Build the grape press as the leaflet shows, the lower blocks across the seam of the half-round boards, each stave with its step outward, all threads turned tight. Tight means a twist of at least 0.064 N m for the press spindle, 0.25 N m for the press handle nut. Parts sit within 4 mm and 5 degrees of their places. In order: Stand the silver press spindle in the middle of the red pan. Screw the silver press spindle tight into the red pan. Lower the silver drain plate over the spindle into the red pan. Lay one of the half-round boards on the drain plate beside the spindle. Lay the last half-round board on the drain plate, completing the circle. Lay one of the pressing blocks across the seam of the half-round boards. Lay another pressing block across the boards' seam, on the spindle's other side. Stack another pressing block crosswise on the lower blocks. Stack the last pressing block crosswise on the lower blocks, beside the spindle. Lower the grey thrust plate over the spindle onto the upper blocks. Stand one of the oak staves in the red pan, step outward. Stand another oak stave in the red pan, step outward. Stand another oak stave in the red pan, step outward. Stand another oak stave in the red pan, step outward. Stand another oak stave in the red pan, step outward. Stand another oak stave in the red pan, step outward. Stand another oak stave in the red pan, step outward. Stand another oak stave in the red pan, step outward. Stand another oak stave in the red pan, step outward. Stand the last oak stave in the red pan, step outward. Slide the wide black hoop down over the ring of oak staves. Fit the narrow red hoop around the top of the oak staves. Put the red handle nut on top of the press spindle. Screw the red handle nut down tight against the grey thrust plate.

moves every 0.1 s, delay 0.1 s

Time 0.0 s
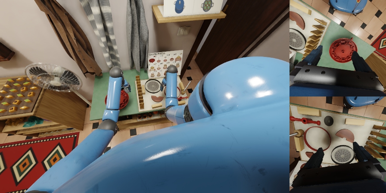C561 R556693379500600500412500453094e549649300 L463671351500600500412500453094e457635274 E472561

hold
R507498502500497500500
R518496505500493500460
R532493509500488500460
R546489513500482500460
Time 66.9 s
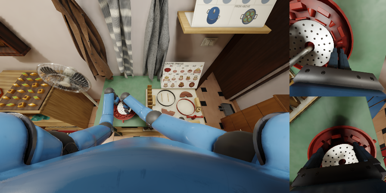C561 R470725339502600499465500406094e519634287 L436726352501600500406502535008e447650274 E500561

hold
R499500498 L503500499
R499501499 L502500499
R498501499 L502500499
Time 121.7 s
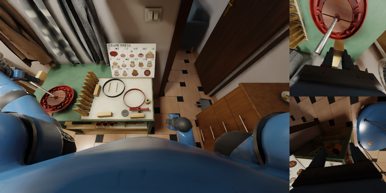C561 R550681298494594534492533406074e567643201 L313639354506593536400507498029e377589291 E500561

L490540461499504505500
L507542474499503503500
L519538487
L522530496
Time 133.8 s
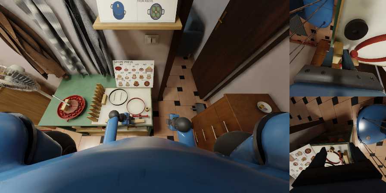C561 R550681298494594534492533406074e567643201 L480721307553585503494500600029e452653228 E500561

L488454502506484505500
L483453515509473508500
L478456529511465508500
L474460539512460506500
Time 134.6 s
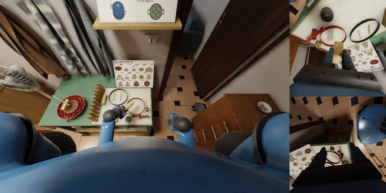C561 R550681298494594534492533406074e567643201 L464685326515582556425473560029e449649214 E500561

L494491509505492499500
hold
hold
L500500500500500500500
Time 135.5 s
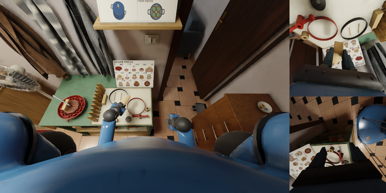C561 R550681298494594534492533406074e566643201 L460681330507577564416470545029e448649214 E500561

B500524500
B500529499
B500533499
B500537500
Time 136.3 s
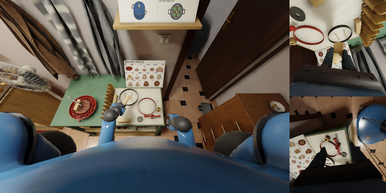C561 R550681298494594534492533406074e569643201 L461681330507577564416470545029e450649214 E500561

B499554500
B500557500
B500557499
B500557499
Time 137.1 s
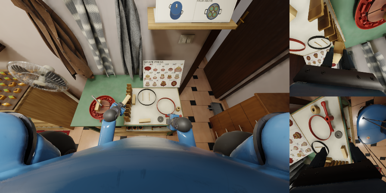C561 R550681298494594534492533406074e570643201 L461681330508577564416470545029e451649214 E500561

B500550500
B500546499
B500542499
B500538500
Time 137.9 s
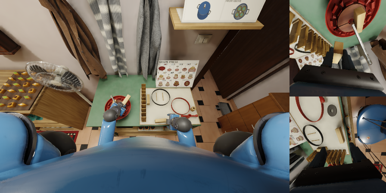C561 R550681298494594534492533406074e569643201 L461681330508577564416471545029e450649214 E500561

B500512500
B500506500
hold
hold
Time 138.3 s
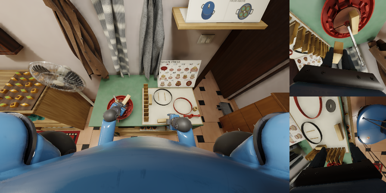C561 R550681298494594534492533406074e568643201 L461681330508577564416471545029e449649214 E500561

L499508500499496497500
L496518501497491494500
L492530503495485490500
L489539504493480488500
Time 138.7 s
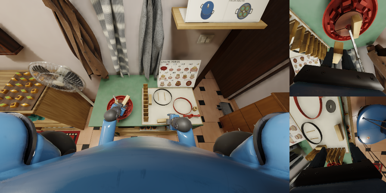C561 R550681298494594534492533406074e567643201 L460687331506578562410477538029e448649215 E500561

L489543503492477487500
L490540503493478488500
L491530502495485492500
L493518501497492496500
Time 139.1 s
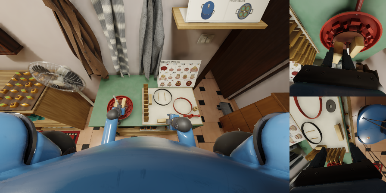C561 R550681298494594534492533406074e567643201 L455705332503584554400498508029e450651220 E500561

L496508499
L499502499500499500500
hold
L500499500
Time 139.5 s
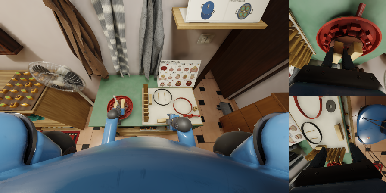C561 R550681298494594534492533406074e567643201 L454708333502585553400500503029e451652222 E500561

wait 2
L496503501
L493506501
L494508501
L496508500
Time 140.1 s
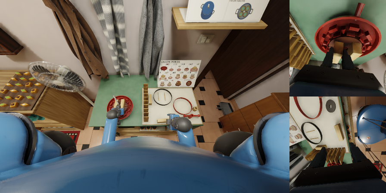C561 R550681298494594534492533406074e567643201 L452710333502585553400500503029e452652222 E500561

L498504500
hold
L500500500
hold
hold
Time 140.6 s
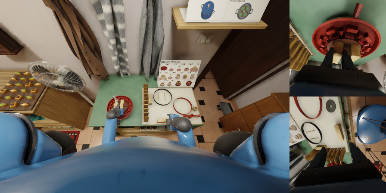C561 R550681298494594534492533406074e567643201 L451712333502585553400500503029e452652223 E500561

hold
hold
L500500499
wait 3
L500500500500500500511
hold
hold
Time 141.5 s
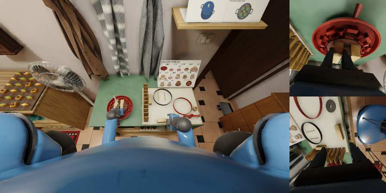C561 R550681298494594534492533406074e567643201 L451712333502585553400500503029e452652222 E500561

hold
hold
hold
R505502501498500500500 L500494500
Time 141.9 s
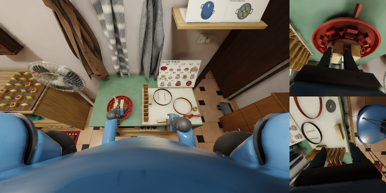C561 R550681298494594534492533406074e567643201 L451712333502585553400500503040e452652222 E500561

R514507504495500499500 L500484500
R527513507492500498500 L508479498499503501500
R540519510487500498500 L523480495496509504500
R547522512485500497500 L539483492493516508508
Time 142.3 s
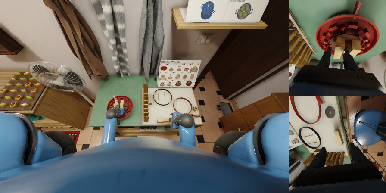C561 R559685300496597524493524403074e559646206 L454705332503585552400499507040e452652222 E500561

R548522513485500497500 L550485490492521509500
R542518511486500497500 L555485489492524509500
R530512507490500497500 L556486488491525508500
R517507504494500498500 L557486487492526507500
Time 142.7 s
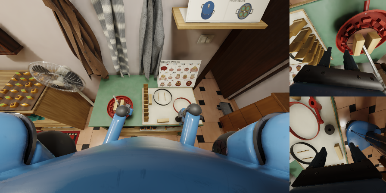C561 R578694305499600503493503400074e553653227 L475699327505591540409488539044e446653227 E500561

L557486486492527507500
L557489487492527506500
L558493488493527505500
R500500500 L558500487493527504500
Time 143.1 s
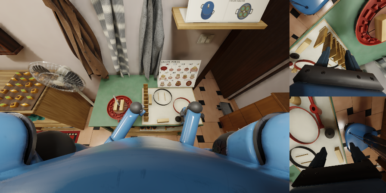C561 R581695305500600500494500400074e555654232 L501693322508596527433485573048e449655241 E500561

L557508486493527503500
L554518485493527502500
L549528484492526501500
L541535484493522500500
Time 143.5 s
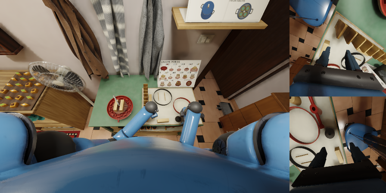C561 R580695305500600500494500400074e554654232 L525699315511599513468491594048e459654253 E500561

L533539486494518499500
L522536490495513499500
L512527494497507499500
L505517497
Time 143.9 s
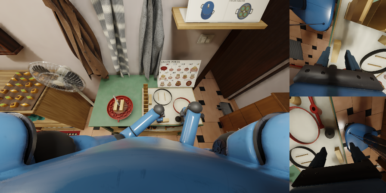C561 R580695305500600500494500400074e554654232 L537714310513599502491500600048e467652258 E500561

hold
hold
hold
hold
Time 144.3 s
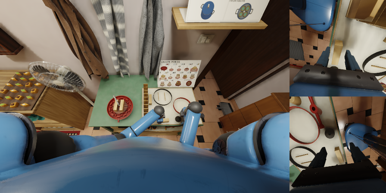C561 R581695305500600500494500400074e555654232 L538717310514599501492500600048e468652259 E500561

L501507501500500499500
L502514502
L501519501
L500520500
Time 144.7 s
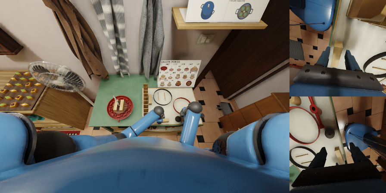C561 R581695305500600500494500400074e554654232 L538722310514599501492500600048e468652259 E500561

L500517500
L500513500
L500507500
hold
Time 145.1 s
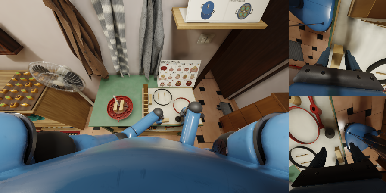C561 R581695305500600500494500400074e554654232 L538728310514599501492500600048e470652260 E500561

hold
L500500499500500500469
hold
hold
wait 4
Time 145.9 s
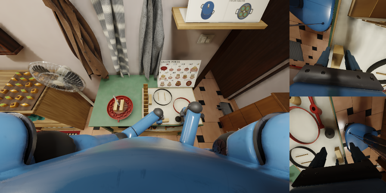C561 R581695305500600500494500400074e554654232 L539729310514599501492500600048e470652260 E500561

hold
hold
hold
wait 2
L500489500
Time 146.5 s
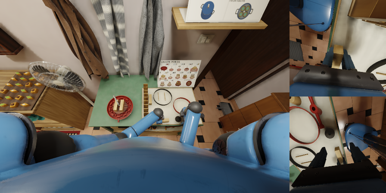C561 R581695305500600500494500400074e554654232 L539729310515599501492500600029e470652260 E500561

L499477501500498500500
L495465504500493500500
L489455508500487501500
L481451514500479501500
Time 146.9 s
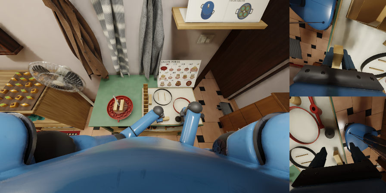C561 R580695305500600500494500400074e554654232 L537720311514599502487500599029e468652259 E500561

L474452518499471501500
L469455522499464501500
L464460524499459501500
L459468525498456500500
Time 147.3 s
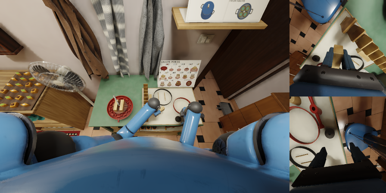C561 R581695305500600500494500400074e554654232 L527699318511599507448500585029e464653258 E500561

L455476526498453500500
L452487526497451501500
L452496525497450501500
L452503524498450501500
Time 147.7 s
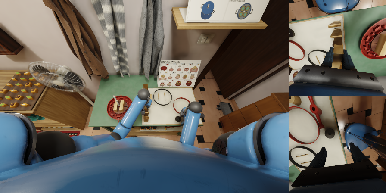C561 R581695305500600500494500400074e554654232 L505688331504600509402502522029e462653261 E500561

L451507524498450501500
L452510523498451502500
L452512522498450503500
L451513522500450503500
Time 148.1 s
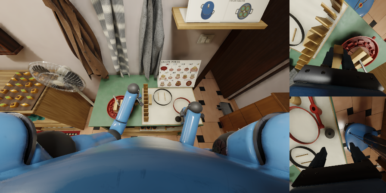C561 R581695305500600500494500400074e554654232 L484691341497600505414500448029e459652264 E500561

L452513522501451503500
L454512521502454504500
L458512518503458505500
L468510513503468504500
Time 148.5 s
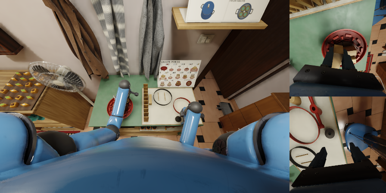C561 R581695305500600500494500400074e555654232 L463697350489599501471498404029e456651271 E500561

L480508507502480502500
L490504503502490501500
L497501500501497501500
hold
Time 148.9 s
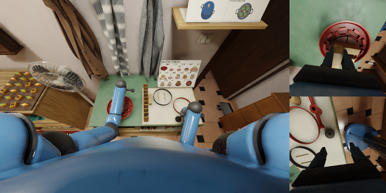C561 R581695305500600500494500400074e555654232 L455700353487599501497500400029e455650273 E500561

hold
L500502496
L499506493
L499508493500500501500
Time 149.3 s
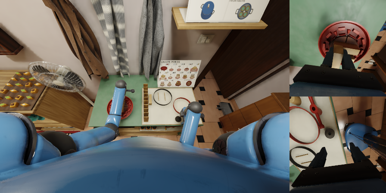C561 R581695305500600500494500400074e554654232 L455701351486599501497500400029e454651272 E500561

L499507495
L500504497
hold
hold
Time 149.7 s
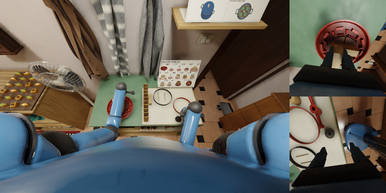C561 R581695305500600500494500400074e554654232 L455704350485599500497500400029e454651270 E500561

hold
hold
L500500500500500500511
hold
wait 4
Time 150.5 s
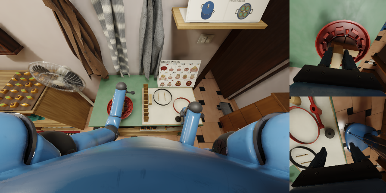C561 R581695305500600500494500400074e554654232 L455704350485599500497500400040e454651270 E500561

L500498500
L500489500
L503480500
L516481500500500499500
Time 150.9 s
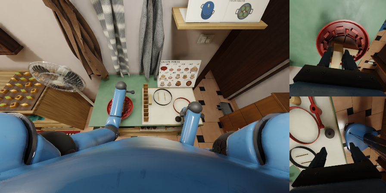C561 R581695305500600500494500400074e555654232 L455701350485599501497500400040e454651271 E500561

L532488499499500497481
L546494499499499496500
L556497499500499496500
L561497499500499495500
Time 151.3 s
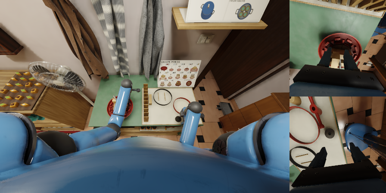C561 R581695305500600500494500400074e555654232 L471696350490599500498500400040e458650273 E500561

L562497499500498494500
L560496499500498494500
L555496499500499495500
L542498500500500496500
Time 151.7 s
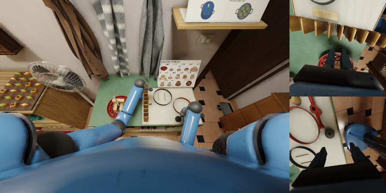C561 R580695305500600500494500400074e554654232 L498695349497600500500500400021e465648277 E500561

L527501500500500497500
L512502500
hold
hold
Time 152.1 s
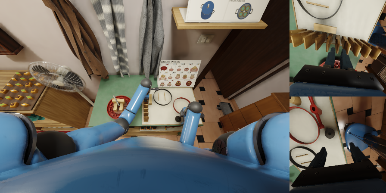C561 R580695305500600500494500400074e554654232 L508695349500600500500500400021e470646280 E500561

hold
L501511500500499500500
L501521500
L500523500500499500500
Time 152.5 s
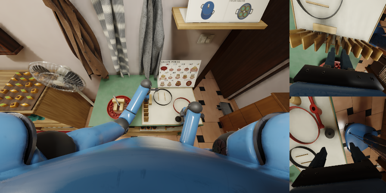C561 R581695305500600500494500400074e555654232 L508698349500600500501500400021e470646280 E500561

L500520500
L500512500
hold
hold
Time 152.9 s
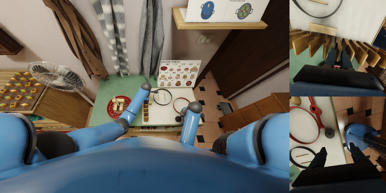C561 R581695305500600500494500400074e554654232 L508705349500600500502500400021e470646279 E500561

L500500499501500500479
hold
L500499500500500500500
hold
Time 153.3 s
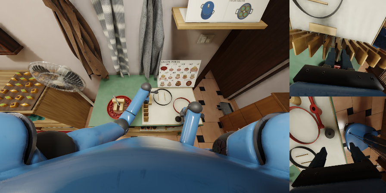C561 R580695305500600500494500400074e554654232 L508705349500600501502501400021e470646279 E500561

hold
hold
hold
hold
R493503506500505500500 L500490500
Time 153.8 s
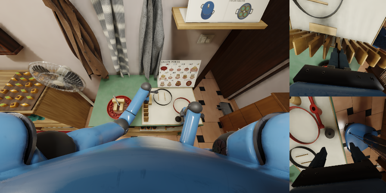C561 R581695305500600500494500400074e554654232 L508705349500600500502500400007e470646279 E500561

R483506513501512500500 L497479499
R473509521501519500500 L485473497504498502500
R465511527501525500474 L471471492508496504500
R460512531501528500500 L461474485509496504500
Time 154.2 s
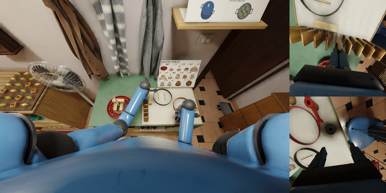C561 R571699312500600501472501404074e556654234 L503696348498600505504505400007e468647277 E500561

R457513533502530501500 L455479477509497503500
R456514534502531501500 L455487468508498500500
R456514534502531502500 L459492461505500497500
R457514534502531502500 L461495458504501497500
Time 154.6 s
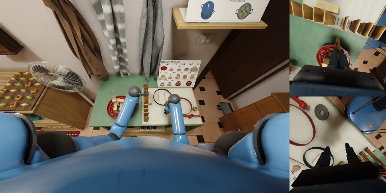C561 R553705327501600503432503427048e559655245 L485688337497598518507518402007e458653260 E500561

R458514534502531502500 L462497458504501497500
R457514534502531502500 L460499459505501498500
R458514533502530502500 L458501462506501500500
R461513531502527502500 L458504468506502502500
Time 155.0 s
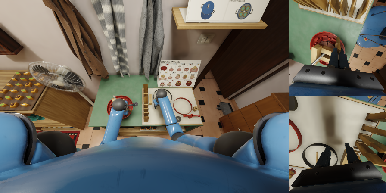C561 R534712342501600505406502466048e555653260 L467686319501597525506525403007e448654234 E500561

R466511527502524502500 L459505474507503502500
R476510520502518502500 L469505482506502502500
R486509512501511501500 L480504489504501502500
R494506506501505501500 L490502495
